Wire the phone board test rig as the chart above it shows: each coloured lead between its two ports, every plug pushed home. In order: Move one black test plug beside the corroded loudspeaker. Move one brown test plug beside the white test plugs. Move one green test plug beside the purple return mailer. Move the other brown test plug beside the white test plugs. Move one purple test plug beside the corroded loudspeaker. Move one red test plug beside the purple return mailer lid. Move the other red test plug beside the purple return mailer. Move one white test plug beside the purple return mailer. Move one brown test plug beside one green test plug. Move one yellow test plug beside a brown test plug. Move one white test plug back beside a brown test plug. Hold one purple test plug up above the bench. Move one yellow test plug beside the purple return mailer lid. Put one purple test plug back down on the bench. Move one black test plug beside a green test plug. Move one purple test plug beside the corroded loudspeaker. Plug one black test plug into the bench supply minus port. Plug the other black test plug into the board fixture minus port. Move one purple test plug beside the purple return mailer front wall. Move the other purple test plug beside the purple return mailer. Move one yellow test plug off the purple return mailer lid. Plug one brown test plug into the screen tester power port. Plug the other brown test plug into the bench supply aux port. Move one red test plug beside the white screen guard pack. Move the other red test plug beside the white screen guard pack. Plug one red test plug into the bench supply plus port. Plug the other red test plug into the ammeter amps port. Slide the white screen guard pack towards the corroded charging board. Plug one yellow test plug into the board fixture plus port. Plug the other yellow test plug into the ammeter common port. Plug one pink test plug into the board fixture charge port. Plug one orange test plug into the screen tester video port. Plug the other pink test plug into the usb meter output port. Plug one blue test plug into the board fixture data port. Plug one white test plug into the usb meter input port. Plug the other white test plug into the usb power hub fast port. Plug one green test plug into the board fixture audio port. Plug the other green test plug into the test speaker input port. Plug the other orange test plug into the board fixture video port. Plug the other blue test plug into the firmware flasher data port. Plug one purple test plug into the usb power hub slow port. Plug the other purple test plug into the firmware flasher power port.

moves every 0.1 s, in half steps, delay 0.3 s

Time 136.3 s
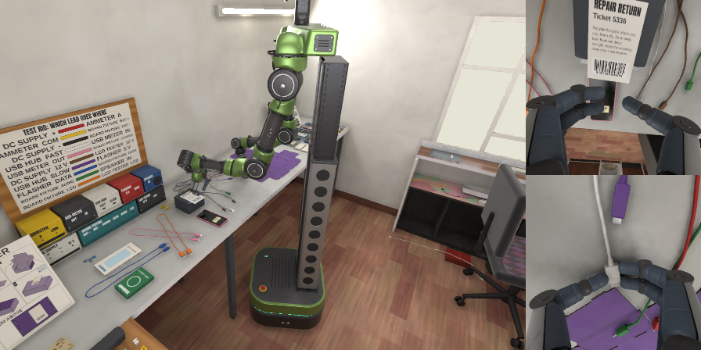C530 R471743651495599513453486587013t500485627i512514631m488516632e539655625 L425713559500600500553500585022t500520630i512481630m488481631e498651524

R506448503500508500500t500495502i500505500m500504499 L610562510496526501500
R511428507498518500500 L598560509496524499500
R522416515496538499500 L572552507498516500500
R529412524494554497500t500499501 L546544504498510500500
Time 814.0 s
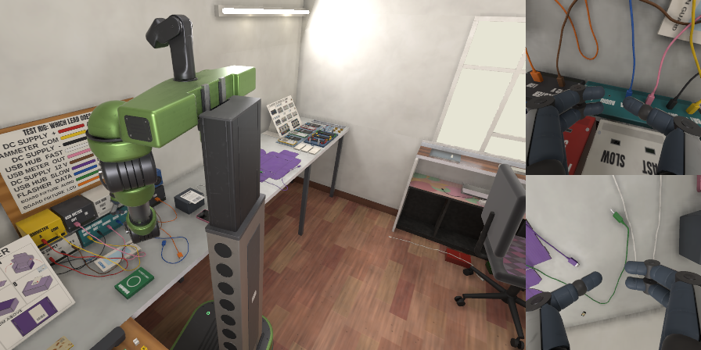C530 R447704618499600500425499434028t500477629i512522630m488522630e451685527 L343714521490596526449518416023t500521629i512481630m488481630e396675447

R570514632502568498500 L574512522537454491500
R569514634502568500500 L578512522538450485500
R566514631502566500500 L580510522537446481500
R563512625502562498500 L582510523533442476500
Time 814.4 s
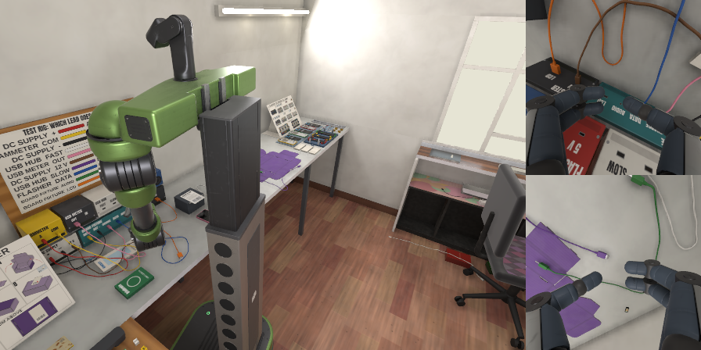C530 R457707640500600500406499467028t500477629i512522630m488522630e450679549 L353716525483589542467534412023t500521629i512481630m488480631e402679441

R556510610500556498500 L584510523530438472500
R545506586502546498500 L585510525524436467500
R535504561502534500500 L585508525519434462500
R520500533502520500500 L585508525513432459500
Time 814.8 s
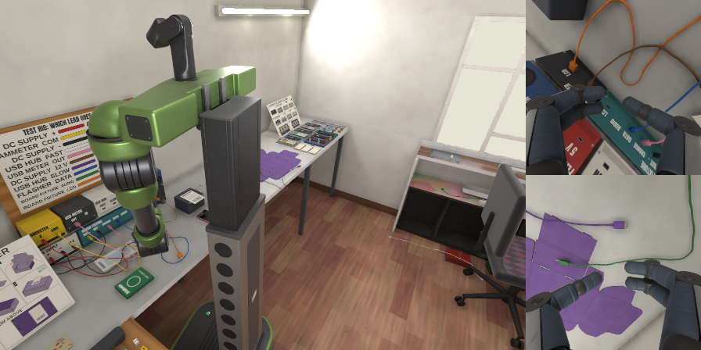C530 R468710662500600499400500503028t500477629i512522630m488522630e452664573 L366718530477582553498554416023t500521629i512481630m488480631e407681436

R510498515 L585506527506432456500
L585506527497434457500
L583504529491436457500
L583504527483440460500
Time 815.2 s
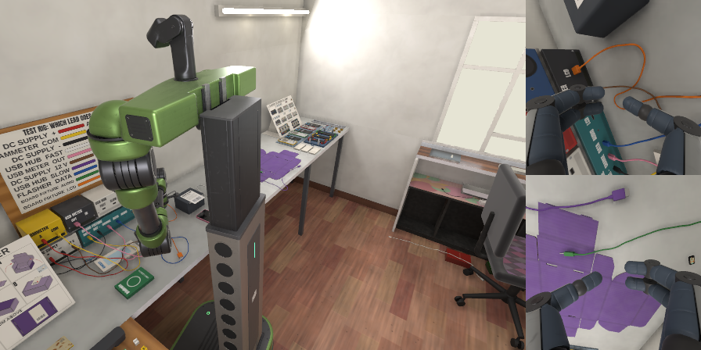C530 R473711672500600500402500521028t500477629i512522630m488522630e455648589 L380719534473581552539558429023t500521629i512481630m488480630e409682436

L580502524479444461500
L578502520472450464500
L575502514470456468500
L571500509467460474500
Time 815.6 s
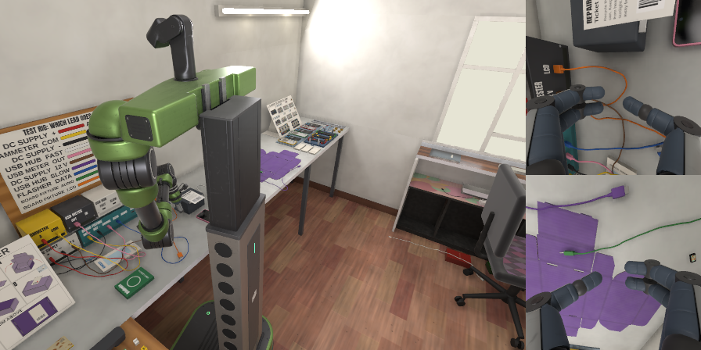C530 R473711672500600500402500522028t500477629i512522630m488522630e455646590 L393721539477590538574542447023t500521629i512481630m488480630e410680442

L568500505467464478500
L566500502468466484500
L566502502472468486500
L568504507479466489500
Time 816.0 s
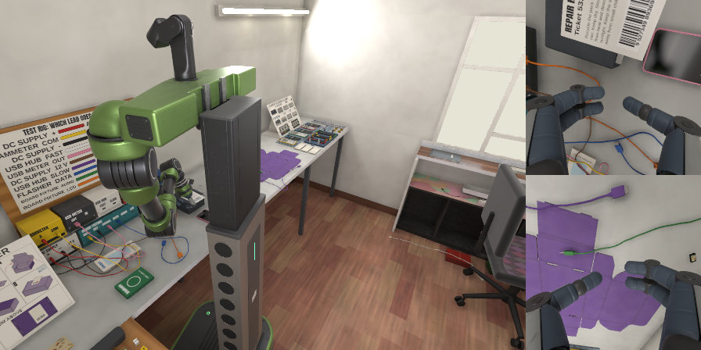C530 R473711673500600500402500522028t500477629i512522630m488522630e455646590 L405721541486597517591520463023t500521629i512481630m488480630e410675452

L567504513485464492500
L568506517491460495500
L570506519494456497500
L572508521498452498500
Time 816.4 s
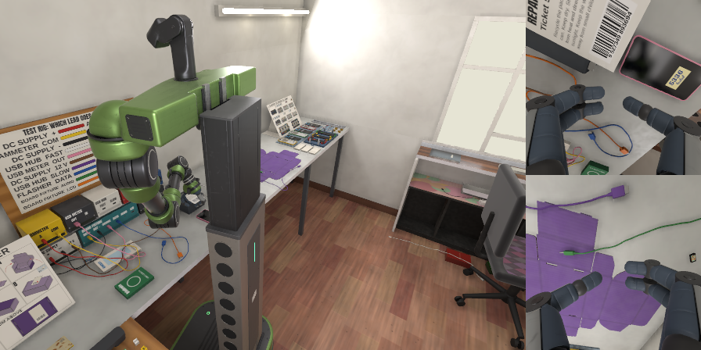C530 R473711673500600500402500522028t500477629i512522630m488522630e455646590 L416722542492600499597508479023t500521629i512481630m488480631e412671459

L572506523500450498500
L574506522502448500500
L574506522502448500500
L576508520504446502500
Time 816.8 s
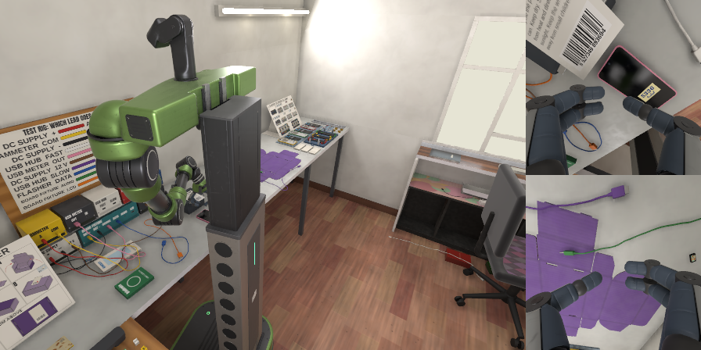C530 R473711673500600500402500522028t500477629i512522630m488522630e455646590 L428724546494600494600506503023t500521629i512481630m488480631e415670462

L576508520504446501500
L576508520504446501500
L574506520504446501500
L574506520504446501500
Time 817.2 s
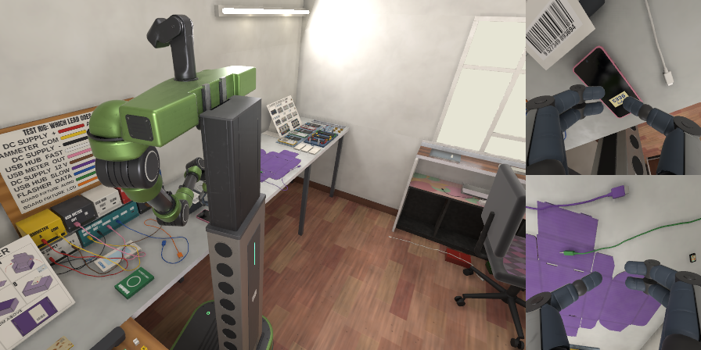C530 R473711672500600500402500522028t500477629i512522630m488522630e455646590 L439725549495600493594507533023t500521629i512481630m488480630e419670461

L574508520504448499500
L572510519504452497500
L568512519504456497500
L557520515504462499500
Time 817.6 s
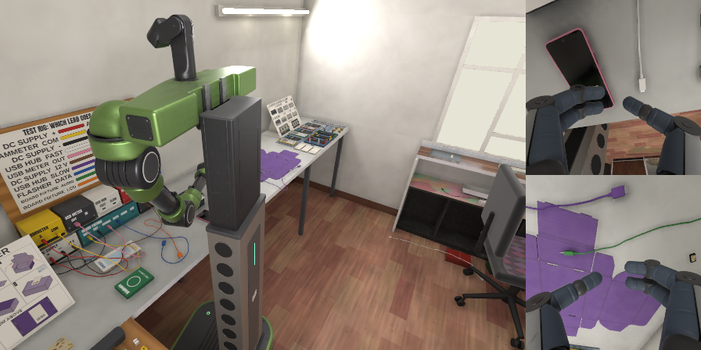C530 R473711673500600500402500522028t500477629i512522630m488522630e455646590 L451726553497600493580507560023t500521629i512481630m488480630e425670461

L545526510504470501500
L528522504
hold
hold
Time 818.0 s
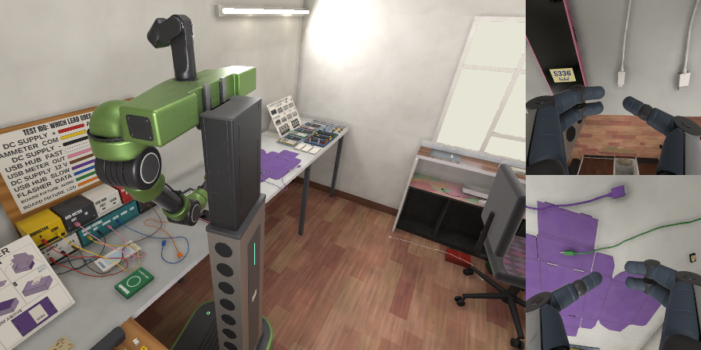C530 R473711673500600500402500522028t500477629i512522630m488522630e455646590 L462729556500600494563505577023t500521629i512481630m488480630e430669462

hold
hold
hold
hold
hold
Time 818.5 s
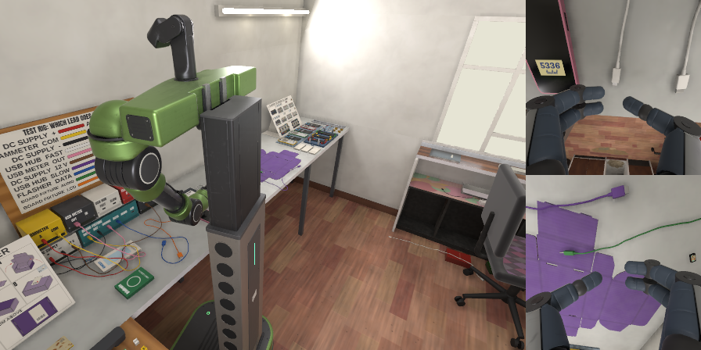C530 R473711672500600500402500522028t500477629i512522630m488522630e455646590 L464731557500600495559504581023t500521629i512481630m488480630e431668462

hold
R501496494
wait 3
L491512505
L482528512
L476542517500502500500
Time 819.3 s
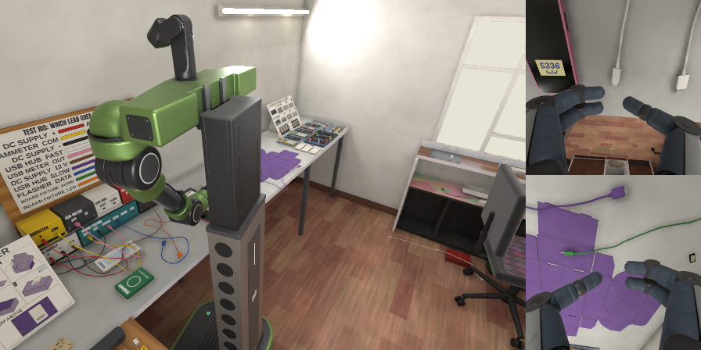C530 R473711672500600500402500522028t500477629i512522630m488522630e455647590 L464731557500600495559504581023t500521629i512481630m488480630e431668462

L476550517
L483550510
L491544505
L496536499
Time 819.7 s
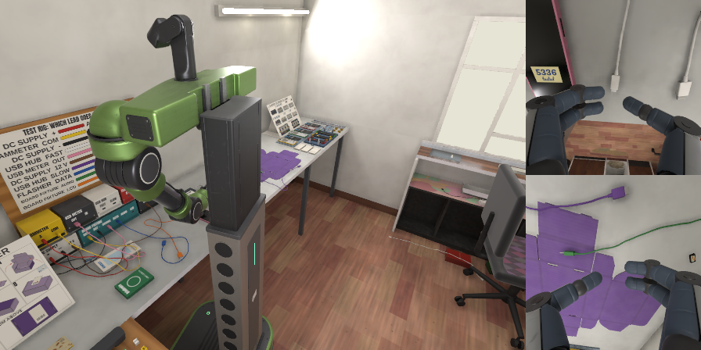C530 R473711672500600500402500522028t500477629i512522630m488522630e455647590 L462735559500600495559504580023t500521629i512481630m488480630e431667464

L500528498
hold
L499514494
Lt500503503
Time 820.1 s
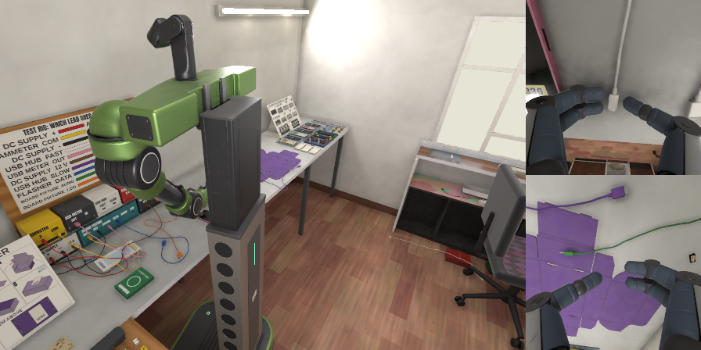C530 R473711672500600500402500522028t500477629i512522630m488522630e455647589 L460743560500600494560504580023t500521629i512481630m488480631e430665467

hold
Lt500504504i500499501
Lt500505505
Lt500499503i500504501m500505500
Lt500498502
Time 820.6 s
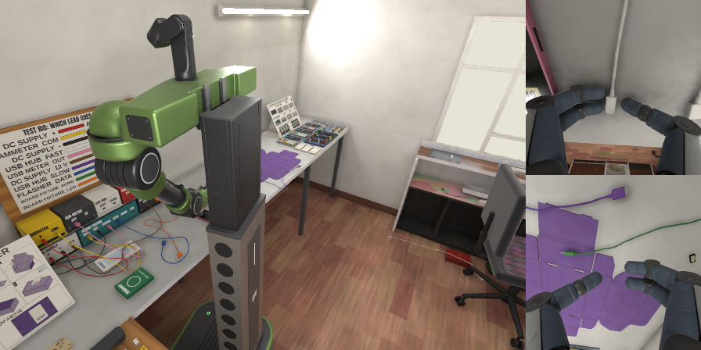C530 R473711672500600500402500522028t500477629i512522630m488522630e455647590 L460743561500600496560503580020t500518627i512481630m488480630e431664468

Lt500497502i500505500m500505500
Lt500497502i500505500m500505500
Li500505500m500505500
Lt500498502i500505500m500505500
Lt500502502i500500499m500500499
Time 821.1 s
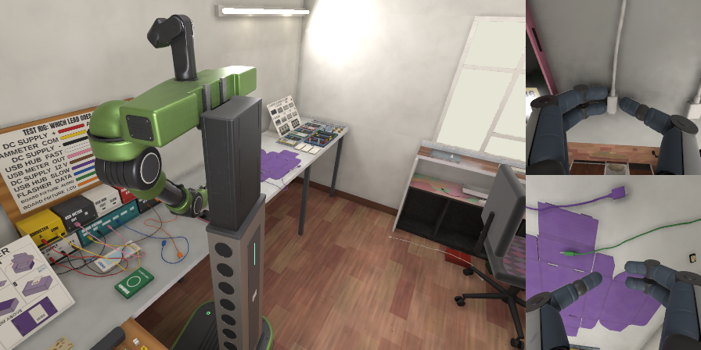C530 R473711672500600500402500522028t500477629i512522630m488522630e455647590 L460743561500600496560503580013t500515627i512485630m488485631e431664468

Lt500499500i500501499m500502499
Lt500496498i500503498m500504497
Lt500494497i500505497m500505497
hold
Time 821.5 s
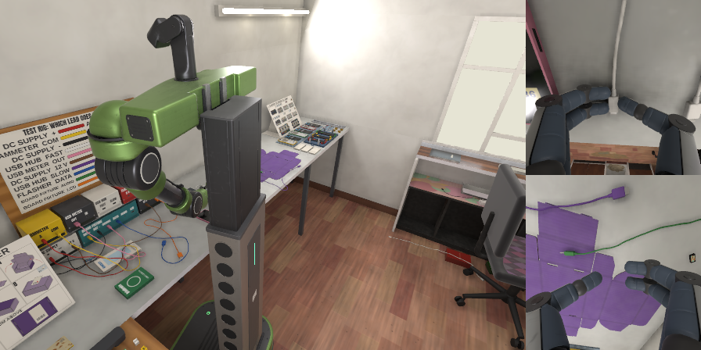C530 R473711672500600500402500522028t500477629i512522630m488522630e455647590 L460743561500600496560503580010t500514628i512487631m488488631e431664468

hold
Li500504499
hold
hold
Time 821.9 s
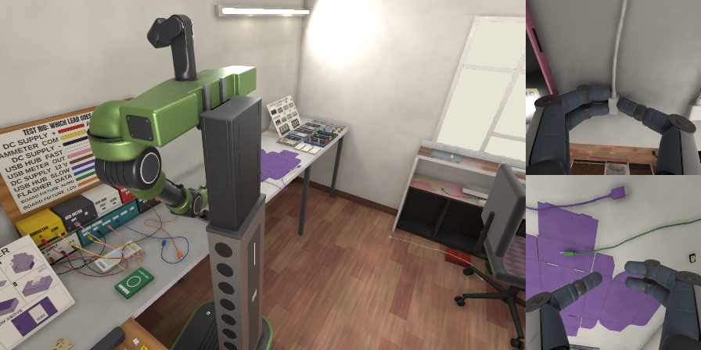C530 R473711672500600500402500522028t500477629i512522630m488522630e455647590 L460744561500600496560503580008t500513626i512488629m488489630e431664468

L497500492
L497492492
L499484492
L501476494
L501468496t500497499
L501462496502500500500t500498500i500503499m500503499
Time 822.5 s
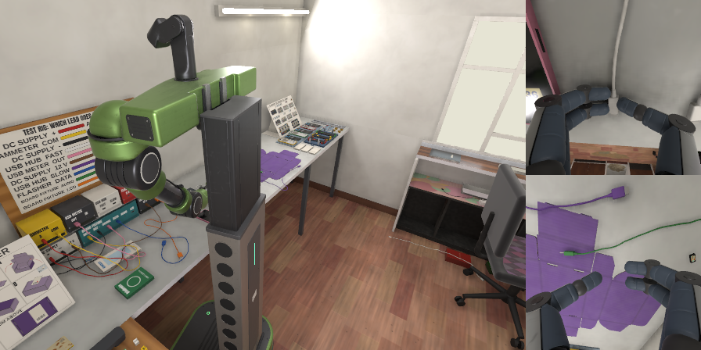C530 R473711672500600500402500522028t500477629i512522630m488522630e455647590 L460743561500600495560504580008t500513626i512488630m488488630e431664468

L501444496
L502426496504500501500
L502408498506500501500t500496499
L502402498506500499500
